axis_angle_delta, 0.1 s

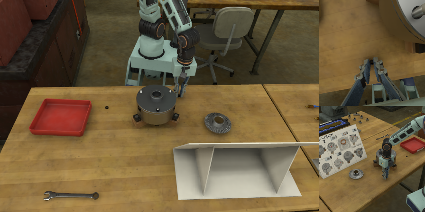R 327 188 892, 0 0 -100, 29 -96 0, 12. Base. Camera 1079 175 1583, -68 -7 -73, -16 99 6

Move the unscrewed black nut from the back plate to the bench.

gripper: 2.4
